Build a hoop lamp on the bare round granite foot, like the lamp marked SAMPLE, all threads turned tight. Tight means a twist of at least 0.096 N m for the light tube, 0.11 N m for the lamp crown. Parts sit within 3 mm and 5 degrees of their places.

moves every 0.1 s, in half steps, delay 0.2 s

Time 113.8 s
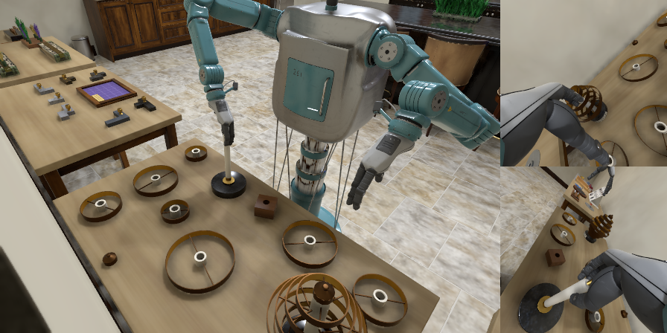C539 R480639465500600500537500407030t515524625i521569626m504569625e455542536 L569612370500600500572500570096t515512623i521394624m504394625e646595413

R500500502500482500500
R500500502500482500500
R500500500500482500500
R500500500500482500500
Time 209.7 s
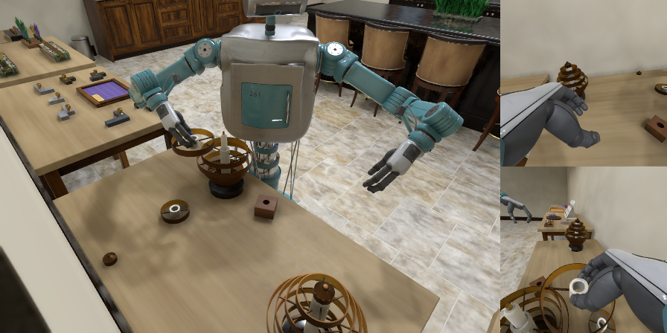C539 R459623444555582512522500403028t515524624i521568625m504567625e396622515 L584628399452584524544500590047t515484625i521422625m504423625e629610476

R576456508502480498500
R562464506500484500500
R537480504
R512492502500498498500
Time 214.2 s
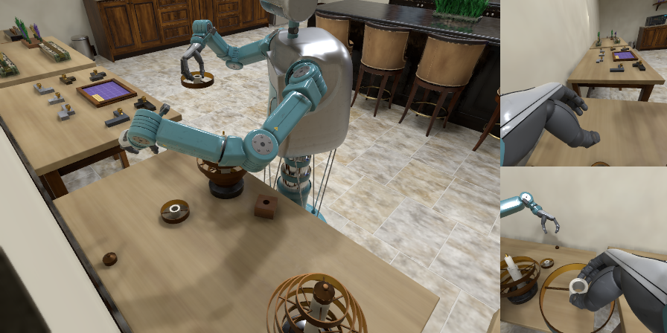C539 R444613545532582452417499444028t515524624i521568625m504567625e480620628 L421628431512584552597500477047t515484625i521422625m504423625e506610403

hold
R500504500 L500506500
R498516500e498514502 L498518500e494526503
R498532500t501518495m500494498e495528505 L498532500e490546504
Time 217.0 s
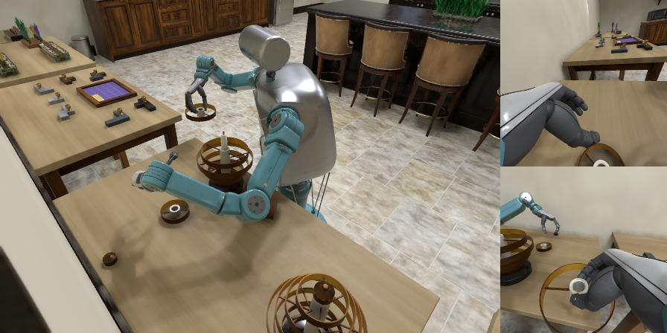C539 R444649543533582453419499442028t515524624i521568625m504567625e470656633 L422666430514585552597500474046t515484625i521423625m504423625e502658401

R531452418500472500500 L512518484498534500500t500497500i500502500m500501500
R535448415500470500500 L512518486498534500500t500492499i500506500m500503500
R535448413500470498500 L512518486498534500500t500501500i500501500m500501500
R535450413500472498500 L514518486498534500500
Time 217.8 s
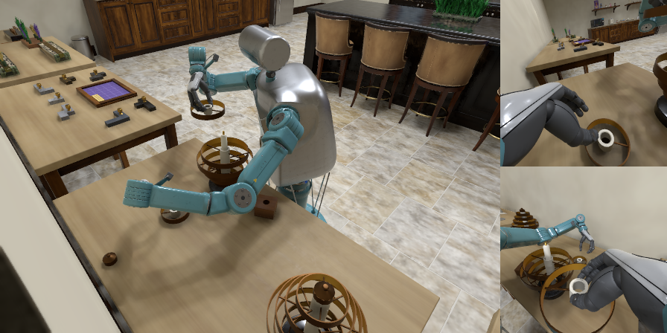C539 R458630511549582470447500415028t515524624i521568625m504567625e447644600 L427673424534586538574500433039t515480624i521426625m504426625e493654404

R540464406500472500500e491424431
R540470406498472500500e500436423
R539476405498472500500e509456407
R539486405498472498500e516454412
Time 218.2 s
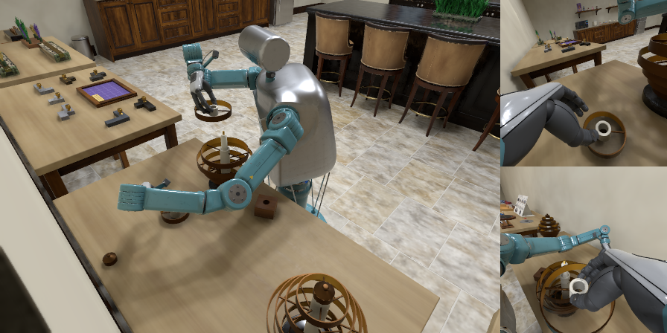C539 R467621489555582483469501405028t515524624i521568625m504567625e443628576 L429674422538586533566500425040t515481624i521426625m504426625e489652405

R540492406500472498500e522442423
R533496418500476500500e526442435
R526500433498482500500e524456448
R514500461e515476469
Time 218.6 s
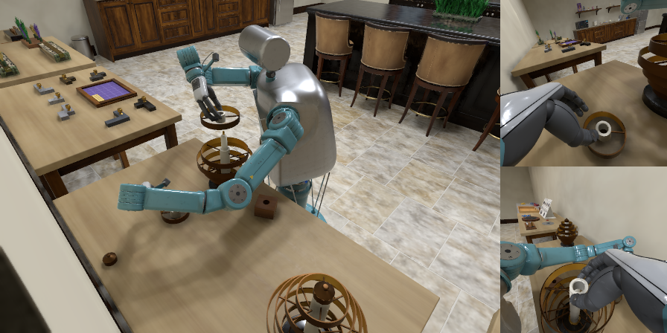C539 R476619470558582495489502401028t515524624i521568625m504567625e447617559 L429675422538586533566500425040t515481624i521426625m504426625e489652406

R504500487498498500500e505492491
R500500500
hold
hold
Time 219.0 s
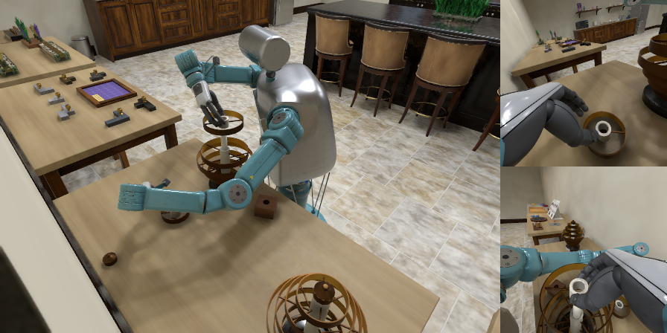C539 R477619465558582497494500400028t515524624i521568625m504567625e449614555 L429675422538586533566500425040t515481624i521426625m504426625e489652405

R498516500e497502507
R498532500e493506519
R498540500e493502519
R498538500e493500521 L502504502
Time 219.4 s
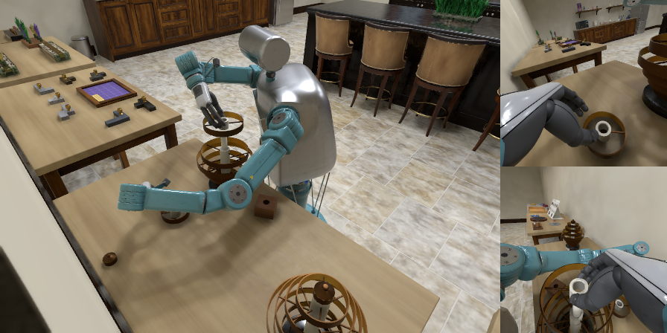C539 R477623465557582496493500400028t515524624i521568625m504567625e449614556 L429674422538586533566500425040t515481624i521426625m504426625e489652405

R500538500e495498517 L511520506
R500544500e495498517 L520542513
R500550500e496494515 L523550517
R500554500e497494517 L523550517
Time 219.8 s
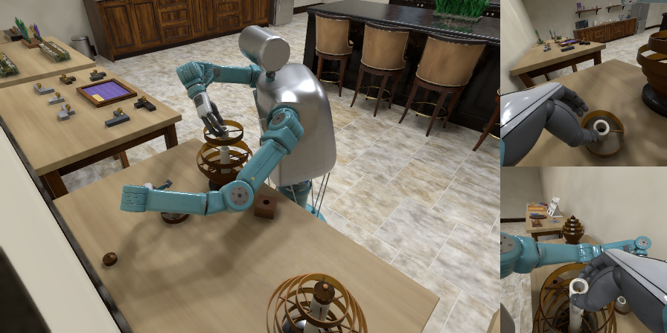C539 R477631465558582496493500400028t515524624i521568625m504567625e447614560 L431679423538586533566500425040t515481624i521426625m504426625e492655405

R498548500e498494512 L519542515
R498540500e499494506 L512534514
R498522500e499498506 L507518507
Re500498502
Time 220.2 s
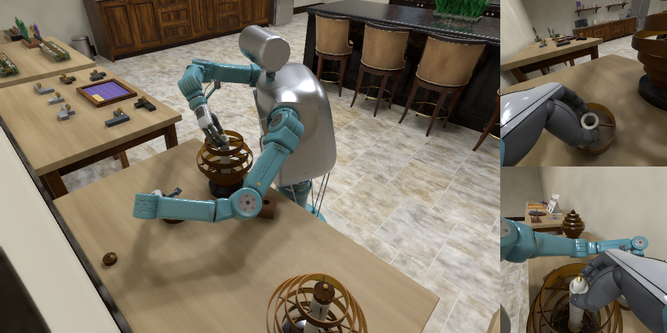C539 R477642465558582496493500400028t515524624i521568625m504567625e447613562 L435688426538586533566500425040t515481624i521426625m504426625e498660404

R500500500
hold
Rt503518495
hold
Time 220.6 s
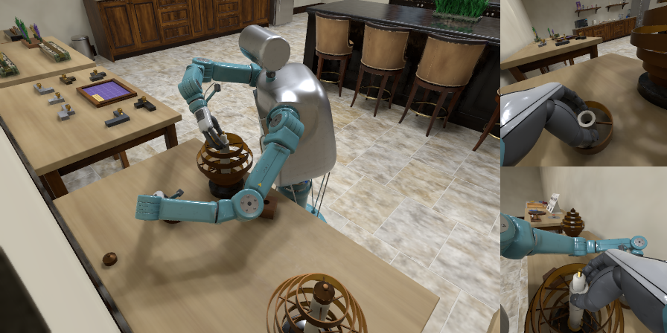C539 R477642465558582496493500400028t515524624i522568625m504567625e447612562 L435689427538586533566500425040t515481624i521426625m504426625e499660404

Rt503516496i499490497m500494498 Lt500498500m500501500
Rt501507499i499495499m500497499 L500500500500498500500t500494500i500504500m500505500
Rt499500500i501500500m500501500
R500500500500498500500t499499500i500501500 Lt500495500i500504500m500502500
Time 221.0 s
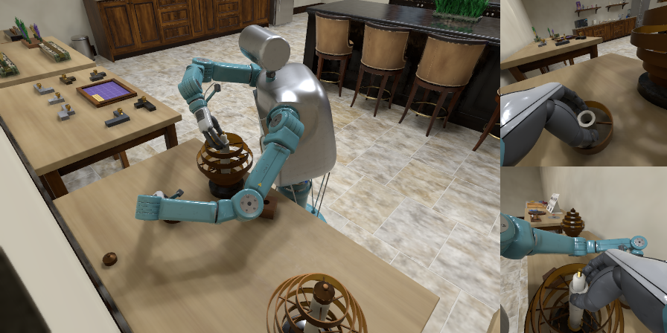C539 R477642465558582496493500400028t516524624i521568625m504567625e447612562 L435689427538586533566500425037t515479624i521426625m504427625e499661404

Rt499499500i500502500m500502500 Lt500496500i500504500m500498500
R488482500t500498500i500502500m500502500 Lt500501500i500504500m500498500
R468454503t500497500i500504500m500504500e506472501 L500500500500498500500t500497499i500501500m500502499
R456432513500502500500t500493500i500507500m500508500e508456511 Lt501490498i500505499m500505499
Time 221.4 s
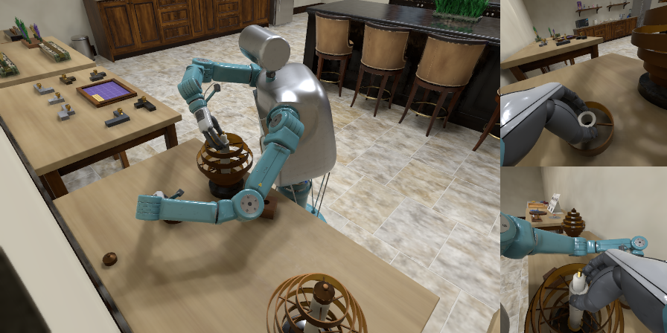C539 R477642465558582497494500400032t515522625i521570626m504569626e447613562 L435689427538586533566500425031t515475625i521430625m504429625e499661404

R452422530500504500500t500495500e506456523 Lt501485496i500508498m500506499
R461428557500506500500e496474547
R471442582500508500500e490482579 L500500502498498500500t501489497
R481458598500510500500e492484599 L500476502
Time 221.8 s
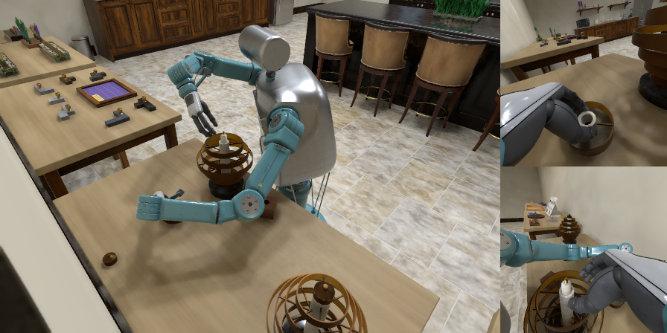C539 R467626471557582495492500400046t515516625i521577626m504577626e448604567 L435689427537586534567500426028t515474624i521430625m504430625e499660404

R489462605500510500500e497488606 L502442502500500500500
R495466606500508498500e504490603 L509412509500504502500
R495470606500508498500e512492601 L517402518500508500500t501487497
R497472606500508500500 L526394524500510500500t501486497i499509498m500505499e499452482
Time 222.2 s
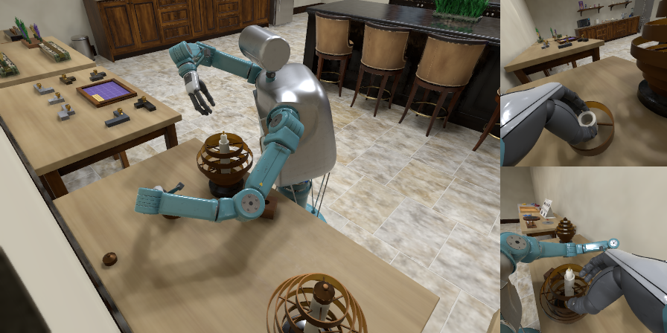C539 R464618493557582491484500401046t515516625i521577626m504577626e447602590 L436678428537587533567500426028t515474624i521431625m504431625e499658402

R497474606502508500500 L531396529500510500500t501484496i499510497m500506498e504442475
R497476596502508500500 L533396529498510502500e503446479
R497480582502506500500 L535398531500510502500e500448486
R498486551 L538400534500510500500e496450490
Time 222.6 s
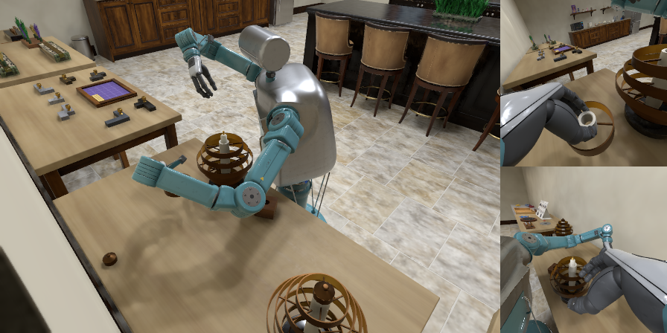C539 R464612515556582487478500403046t515516625i521577626m504577626e453602610 L442656433538588529561500421028t515474624i521431625m504431625e499647398

R499494520 L538402536500510500500e496446490
L545408539500510500500e497452492
L552412546500510500500
L560422555500510500500
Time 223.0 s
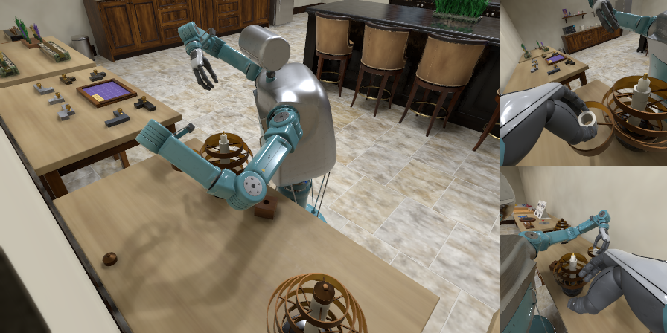C539 R464610521556582486477500403046t515516625i521577626m504577626e455602616 L449638439539588526556500417028t515474624i521431625m503431625e499639396

L567434562500510502500
L571452565502508502500
L576466569502508500500
L571482565500508500500
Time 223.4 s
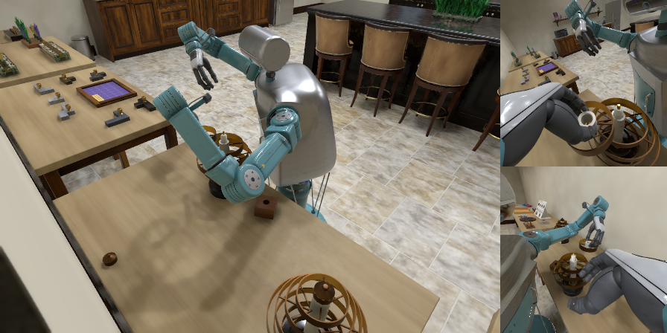C539 R464610521556582487477500403046t515516625i521577626m504577626e455602615 L463622451540589522550499413028t515474624i521431625m503431625e497632396

L562494557500508500500
L540500536502506500500
L517500516
Li500510498
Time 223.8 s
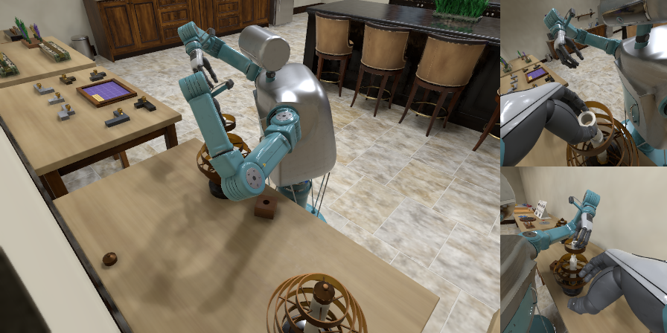C539 R464610521556582487477500403046t515516625i521577626m504577626e455602615 L477619464541589520545499411028t515474624i521431625m503431625e497630396

Lt500489498i500507499m501504499
hold
hold
L496516501503500504500
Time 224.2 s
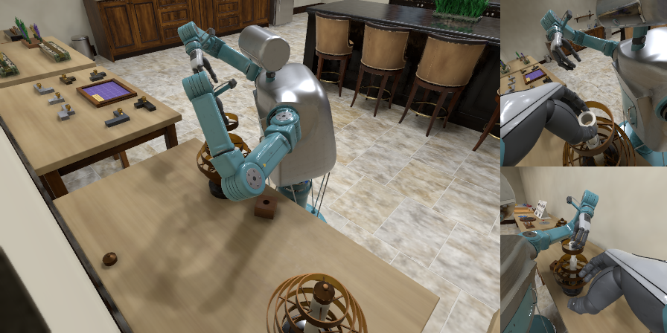C539 R464610521556582487477500403046t515516625i521577626m504577626e455602615 L478619465541589520544500410028t515474624i521431625m504431625e497630396

L492532503503500506500
L494538501
L498536500500500502500
L500538500
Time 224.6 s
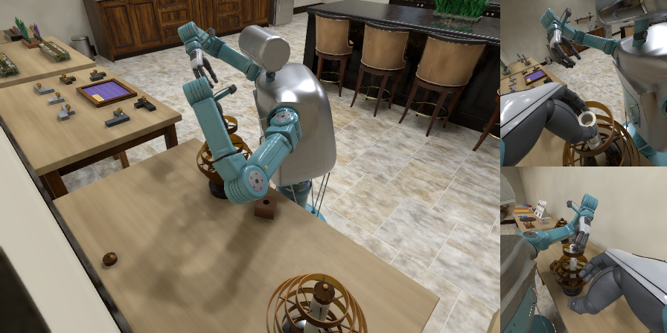C539 R464610521556582487477500403046t515516625i521577626m504577626e455602615 L477624465539589522544502410028t515474624i521431625m504431625e500633394

L500540500
L500538500
L500534500e531504489
L500522500e521500493
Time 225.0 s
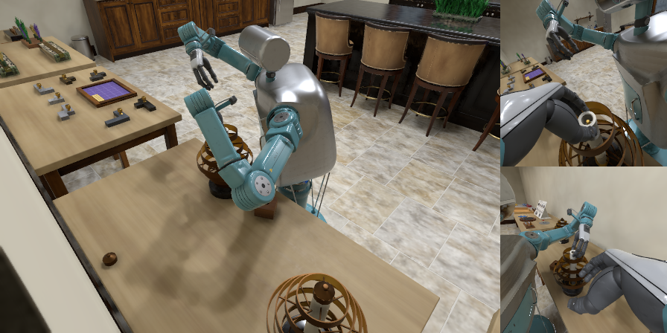C539 R464610521556582487477500403046t515516625i521577626m504577626e455602615 L477632465539590522544502410028t515475625i521431625m504431625e505636393

Lt501487497m500503499
Lt501488497
Lt501486496i500508498
Lt501484496i500509498m500504499
Lt501492498i500504499m500502499
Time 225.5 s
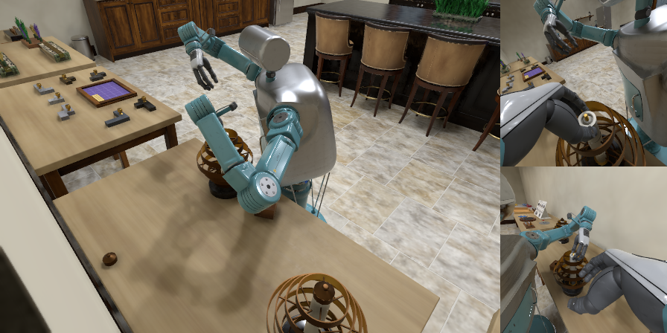C539 R464610521556582487477500403046t515516625i521577626m504577626e455602615 L477635465539590522544503410028t515475625i521431625m504432625e508636392

Lt500501500i499500500m501500500
L498500502500498500500i499499500m500499500
Lt500502500i500498500m500498500
L493484497t500501500i500497500m500497500
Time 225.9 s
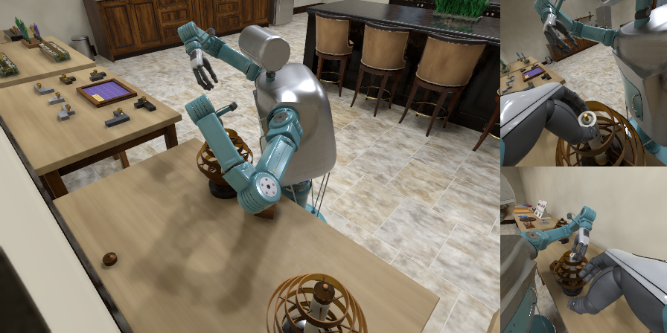C539 R464610521556582487477500403046t515516625i521577626m504577626e455602615 L477635465539590522545503411031t515477625i521431625m504431625e508636392

L482456489t500502500i500497500m500496500
L466438479500496502500t500503500m500496500
L454436465499486504500t500503500i500498500
L443458448495478505500
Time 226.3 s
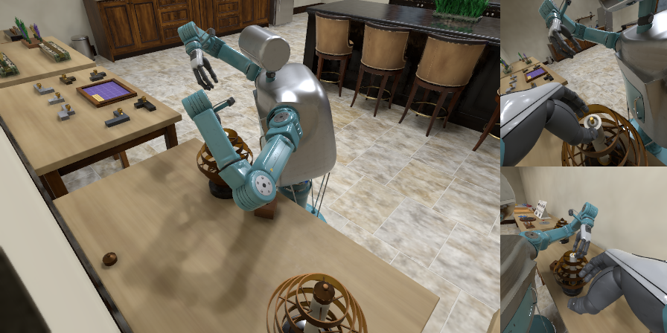C539 R463610521556582487477500403046t515516625i521577626m504577626e455602615 L473627463538590523546503411036t515479625i521428625m504428625e502634394

L435492434493472507500
L431524426493468507500
L433540424491466509500
L436546427491466509500
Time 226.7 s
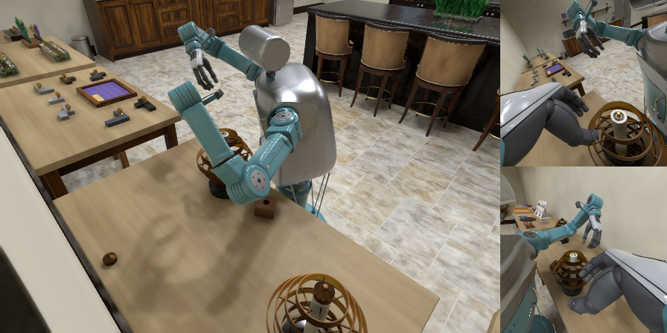C539 R464610521556582487477500403046t515516625i521577626m504577626e455602615 L462623452530592525560502420039t515480625i521426625m504426625e501632394

L438550429491466508500
L438552429489466508500
L438554429489466508500
L438554429489466506500
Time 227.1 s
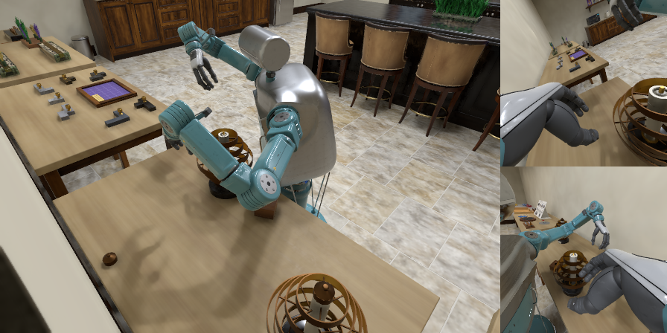C539 R464610521556582487477500403046t515516625i521577626m504577626e455602615 L446634435518595526580502439039t515480625i521426625m504426625e509634391

L438554429489466506500
L438552431489466506500
L438552431488466504500e498502500
L436554431486466504500e488506504
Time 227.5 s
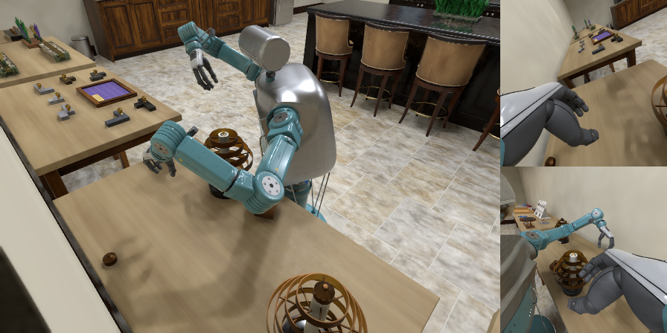C539 R464610521556582487477500403046t515516625i521577626m504577626e455602615 L434644422509597523591501458039t515480625i521426625m504426625e510635391

L436554431486466504500e481512507
L437554433488466502500e475514510
L434554432488466502500
L434552432488466502500
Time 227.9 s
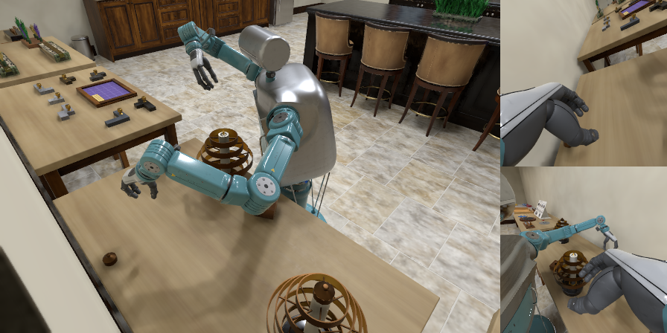C539 R464610521556582487477500403046t515516625i521577626m504577626e455602615 L418657405502599515599500484039t515480625i521426625m504426625e506638393

L434552432488466502500
L435552434488466500500
L435552436488468500500
L440548441488470500500
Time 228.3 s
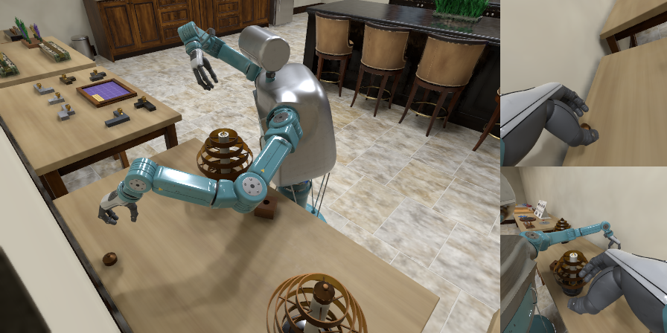C539 R464610521556582487477500403046t515516625i521577626m504577626e455602615 L405668390500600508600500509039t515480625i521426625m504426625e497640397

L449542447490474500500
L464528463492482499500
L481512483
hold
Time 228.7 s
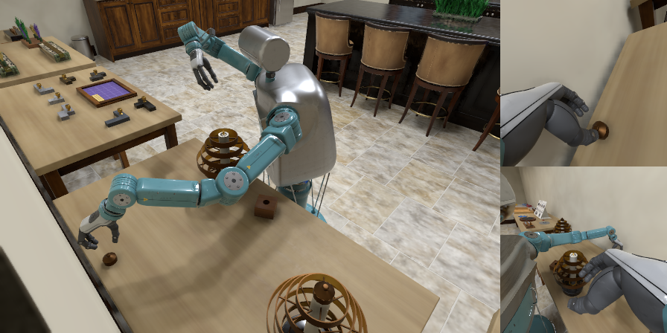C539 R464610521556582487477500403046t515516625i521577626m504577626e455602615 L395676380500600502597499526039t515480625i521426625m504426625e487641403

L498500500
hold
L500500502500498500500t500502500i500498500m500498500
L500500502t500508500i500492500m500492500
Li500492500
